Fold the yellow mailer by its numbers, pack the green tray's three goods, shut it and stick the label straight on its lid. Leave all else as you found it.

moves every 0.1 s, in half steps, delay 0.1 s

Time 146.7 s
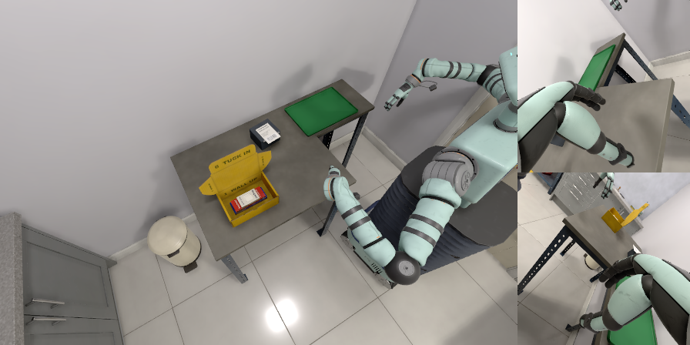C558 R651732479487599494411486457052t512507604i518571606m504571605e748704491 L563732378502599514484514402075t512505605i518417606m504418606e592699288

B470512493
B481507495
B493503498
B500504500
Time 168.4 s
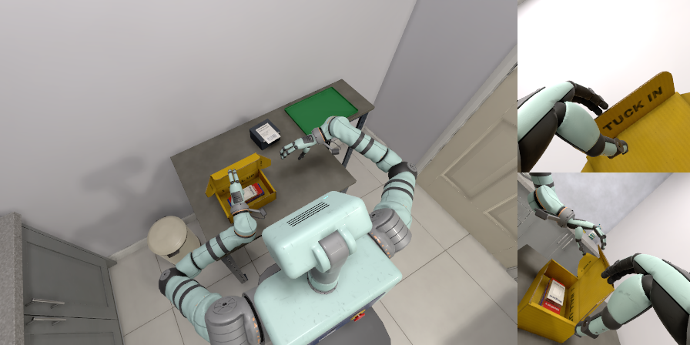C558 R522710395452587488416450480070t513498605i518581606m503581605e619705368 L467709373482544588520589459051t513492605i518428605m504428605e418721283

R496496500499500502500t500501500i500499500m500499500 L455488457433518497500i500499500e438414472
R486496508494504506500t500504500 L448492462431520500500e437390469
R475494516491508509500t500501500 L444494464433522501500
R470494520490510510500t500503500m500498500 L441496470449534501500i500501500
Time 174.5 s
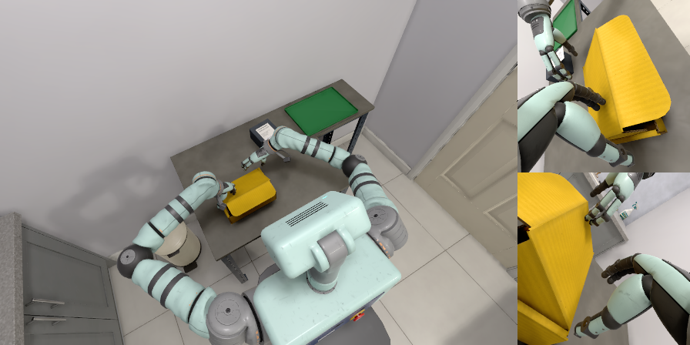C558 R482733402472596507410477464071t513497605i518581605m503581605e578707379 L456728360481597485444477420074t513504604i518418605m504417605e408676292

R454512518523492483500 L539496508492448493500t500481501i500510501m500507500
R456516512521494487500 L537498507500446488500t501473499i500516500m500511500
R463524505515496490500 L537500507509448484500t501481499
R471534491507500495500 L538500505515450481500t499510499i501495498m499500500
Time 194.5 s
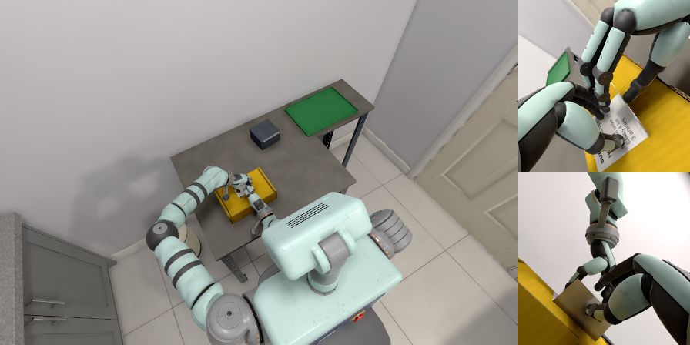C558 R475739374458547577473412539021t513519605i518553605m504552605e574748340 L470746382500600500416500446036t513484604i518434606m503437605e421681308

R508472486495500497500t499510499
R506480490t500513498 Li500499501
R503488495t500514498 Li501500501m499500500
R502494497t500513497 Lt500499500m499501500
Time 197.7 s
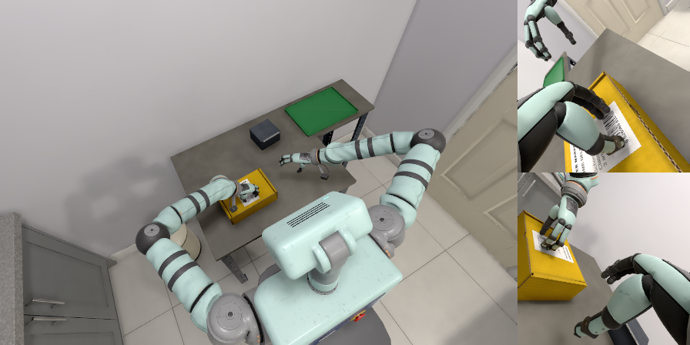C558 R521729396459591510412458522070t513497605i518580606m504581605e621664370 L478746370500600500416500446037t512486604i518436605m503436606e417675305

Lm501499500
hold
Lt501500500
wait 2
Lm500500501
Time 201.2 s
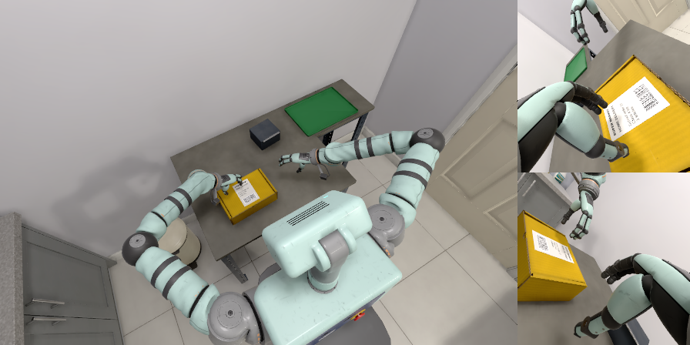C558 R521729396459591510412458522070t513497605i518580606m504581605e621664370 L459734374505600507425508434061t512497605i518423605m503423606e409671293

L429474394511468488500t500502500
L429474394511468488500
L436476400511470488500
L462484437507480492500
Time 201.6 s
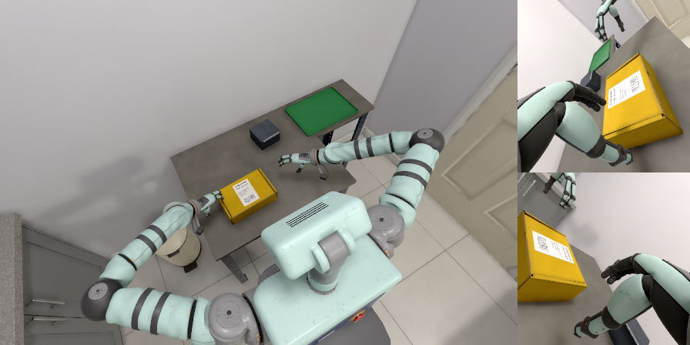C558 R520729396459591510412458522070t513497605i518580606m504581605e621664370 L443728351511598519445522419070t513502604i518419605m504419605e399664261

L488494477
hold
hold
hold
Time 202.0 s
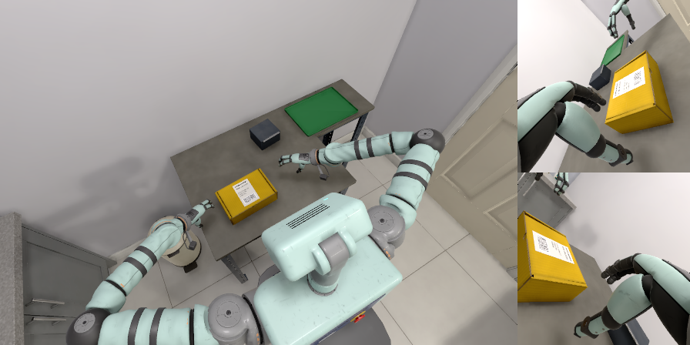C558 R520729395459591510412458522070t513497605i518580606m504581605e621664370 L438726343512597523453526416070t513502604i518419605m504419606e399663250

hold
hold
hold
hold
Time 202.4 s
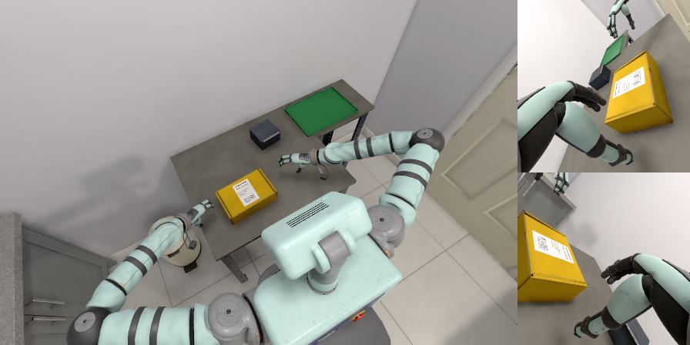C558 R520729396459591510412458522070t513497605i518580606m504581605e621664370 L438727343512597523453526416070t513502604i518419605m504419606e399663250

hold
hold
hold
hold
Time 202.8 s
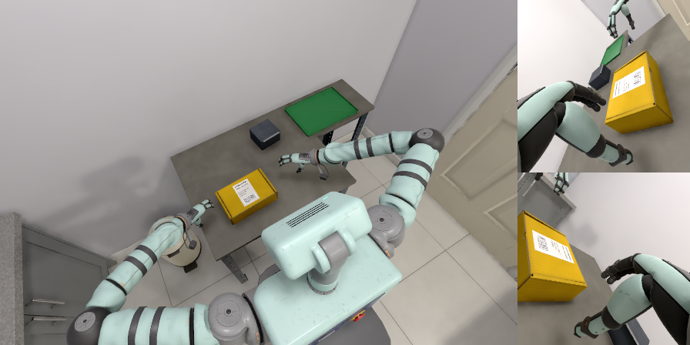C558 R520729396459591510412458522070t513497605i518580606m504581605e621664370 L438727343512597522453526416070t513502604i518419605m504419606e399663250

hold
hold
hold
hold
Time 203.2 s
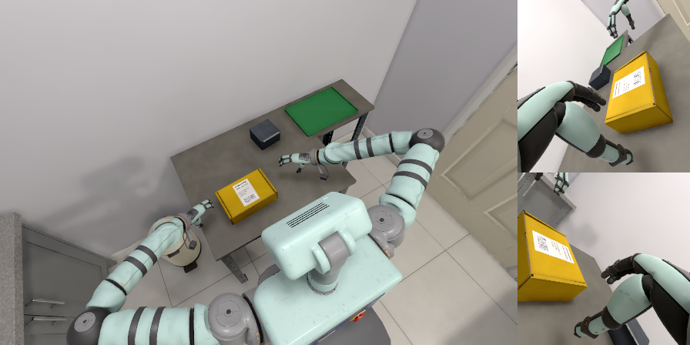C558 R520729396459591510412458522070t513497605i518580606m504581605e621664370 L438727343512597522453526416070t513502604i518419605m504419606e399663250

hold
hold
hold
hold
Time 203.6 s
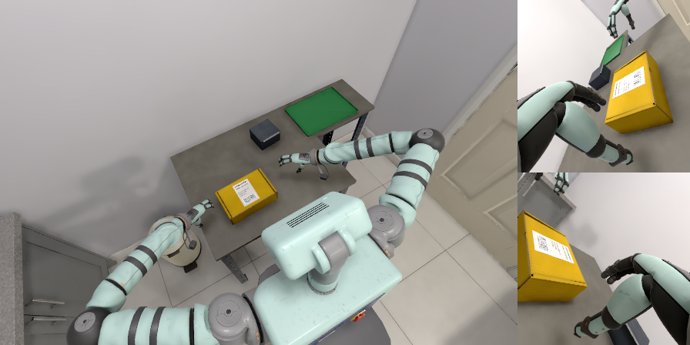C558 R520729396459591510412458522070t513497605i518580606m504581605e621664370 L438727343512597522453526416070t513502604i518419605m504419606e399663250

done
